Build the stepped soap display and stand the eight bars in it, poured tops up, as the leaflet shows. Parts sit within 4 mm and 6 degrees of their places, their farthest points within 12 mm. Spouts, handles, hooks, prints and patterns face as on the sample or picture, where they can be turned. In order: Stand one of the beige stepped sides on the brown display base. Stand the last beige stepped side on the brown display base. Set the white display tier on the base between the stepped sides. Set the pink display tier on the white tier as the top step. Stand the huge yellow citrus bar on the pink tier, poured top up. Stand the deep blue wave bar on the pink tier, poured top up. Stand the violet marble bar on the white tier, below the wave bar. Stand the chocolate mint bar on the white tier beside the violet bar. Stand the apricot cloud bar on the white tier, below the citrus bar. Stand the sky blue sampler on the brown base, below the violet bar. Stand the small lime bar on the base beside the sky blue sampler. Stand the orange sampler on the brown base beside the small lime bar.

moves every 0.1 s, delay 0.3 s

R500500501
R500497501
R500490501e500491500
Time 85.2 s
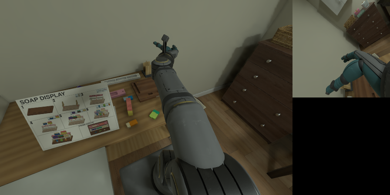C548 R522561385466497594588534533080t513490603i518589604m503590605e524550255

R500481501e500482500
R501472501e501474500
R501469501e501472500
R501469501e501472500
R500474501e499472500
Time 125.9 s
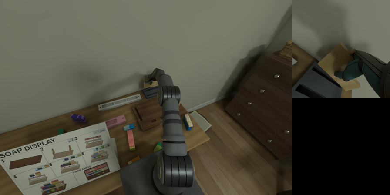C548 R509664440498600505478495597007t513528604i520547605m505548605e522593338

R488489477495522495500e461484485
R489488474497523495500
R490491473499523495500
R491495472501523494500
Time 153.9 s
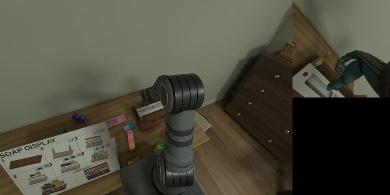C548 R493651383501599513461488591074t513496605i520582606m505582605e524552303

R441521472493496520500
R444526469491496520500
R446528468491496519500
R446528467491496518500
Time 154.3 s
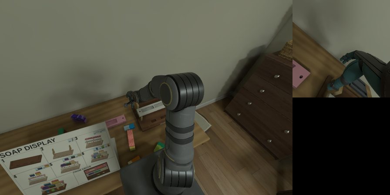C548 R473652378481598508461485591074t513496605i520582606m505582605e524554306

R446528468491496517500
R446528468490496517500
R449526470490496516500
R456523475491497515500
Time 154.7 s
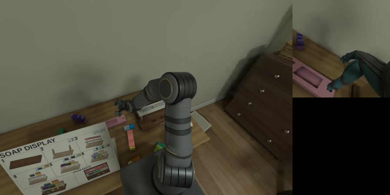C548 R454661367460592497460486591074t513496605i520582606m505582605e524561317

R465520480493497512500
R477519487495498508500
R487517493497499505500
R494512498499500502500
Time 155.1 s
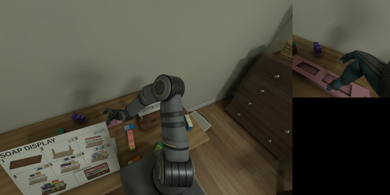C548 R434670355443580483458489590074t513496605i520582606m505582605e521577331

hold
hold
hold
hold
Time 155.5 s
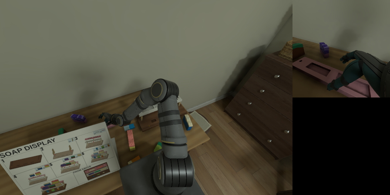C548 R429676352439576480458490590074t513496605i520582606m505582605e519583334

R498506500
R496513499t500502500i500499500m500498500
R494519498t500505500i500496500m500495500
R493521498
R494519498t500504500i500497500
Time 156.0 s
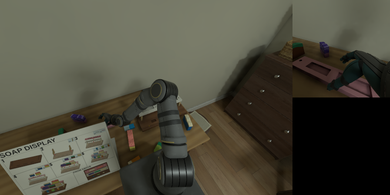C548 R429676352439576480458490590074t513496605i520582606m505582605e519584334

R496516498i500501500
R498509499t500509500i500497500m500495499
Rt500501500i500501500m500499500
Rt499509500i500496500m500496500
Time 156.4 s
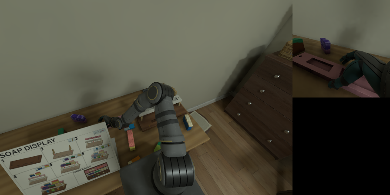C548 R427683352439576480458490590065t513501605i520578606m505578605e516589336

Rt498502500i500499500
Rt498504500i500497500m500495500
Rt498504500i500497500m500495500
Rm501500500
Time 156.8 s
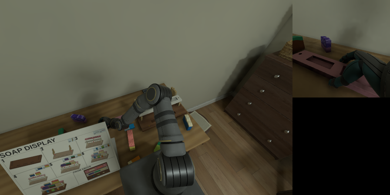C548 R426685351439576480458490590056t515506605i520576606m505573605e515591337

Rt498499500i500497500m500501500
Ri500497500
Ri500501500
Rt498508500i500499500m500496500
Rt498516499i500495500m500492499
Rt499522497i500490499m500490498
Rm500490498
Rt499521497i499489499m500488498
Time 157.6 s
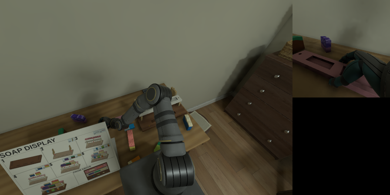C548 R426685351439576480458490590053t515506605i520573606m505572605e515591337

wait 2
R500487502
R501474504
R505457512501499500500
R510447521501498498500
R515443532501497497500
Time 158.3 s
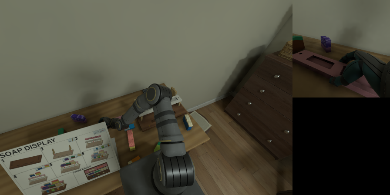C548 R426684352439577480458490590051t514508605i519572605m505571605e516589336

R517444539502497496500
R519449542502497496500
R520455543502497496500
R526464545t502521497
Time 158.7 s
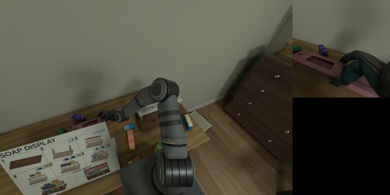C548 R429667359441578479456490589051t514508605i519572605m505571605e523576331

R532473547500498499500
R539480550500500501500
R542484551499502503500
R541487548499504504500
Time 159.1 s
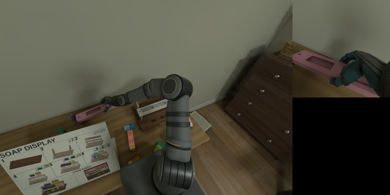C548 R435654371445581479453490587051t514508605i519572605m505571605e531574329

R537489543499505504500
R529491533
R521493524
R512496514
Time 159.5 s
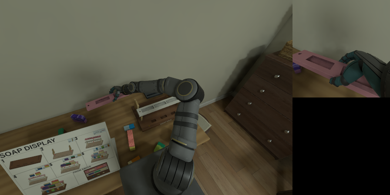C548 R449647390442579479455490588051t514508605i519572605m505571605e546585331

hold
R501499502500501500500
hold
hold
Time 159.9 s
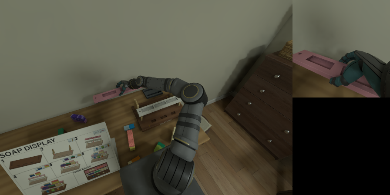C548 R456645398441578481457489590051t514508605i519572605m505571605e549588332

hold
hold
hold
B496495500
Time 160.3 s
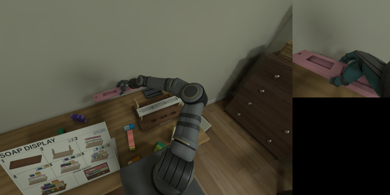C548 R456645398441578481458489590051t514508605i519572605m505571605e549588332

Rt502521497m499489498 B490486500
B483474500
R504498499 B477464500
B471456499
B467450499
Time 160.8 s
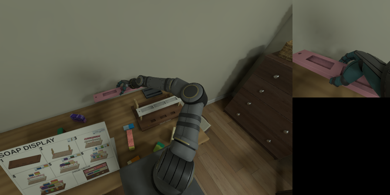C548 R456645398441578481458490590051t515508605i519572605m505571605e550587332

B464446499
B462443500
B461442500
B463444500
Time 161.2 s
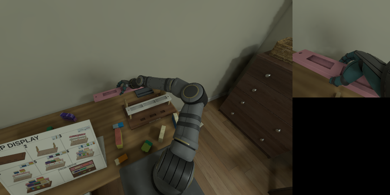C548 R456645398441578481458490590051t515508605i519572605m504571605e550587332

B466449499
B470455499
B475462500
B481471500
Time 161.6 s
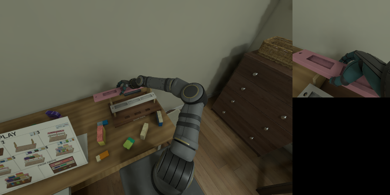C548 R456645398440578481458489590051t515508605i519572605m504571605e551588332

B488482500
hold
hold
hold
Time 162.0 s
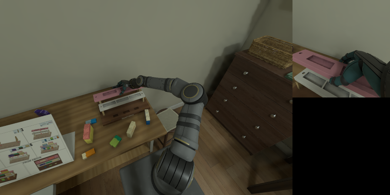C548 R456645398440578481458489590051t515508605i519572605m504571605e549588332

hold
hold
R496497510
R490495521500500499500
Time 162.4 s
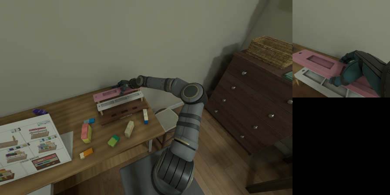C548 R456645398441578481458490590051t515508605i519572605m504571605e549587332

R485493532
R484493534
R486498530500501499500t500521497
R490505522
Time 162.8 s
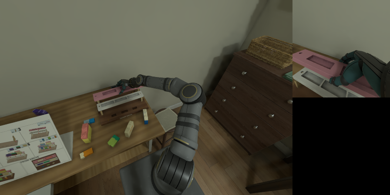C548 R454644402441579481457490590051t515508605i519572605m504570605e545590334

R494512513
R497515506
R499512502500500500500
hold
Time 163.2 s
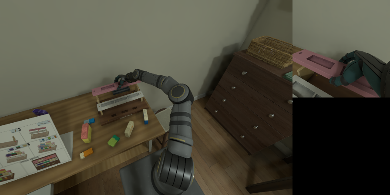C548 R450645411442579481458491590051t515508605i519572605m504571605e537595338

R501502500
hold
hold
R500503500501499500500
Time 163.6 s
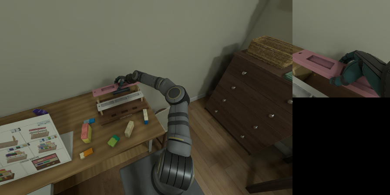C548 R449648412442579481458491590051t515508605i519572605m504571605e536597338

R499507500502498500500
R499510501
R500509501
hold
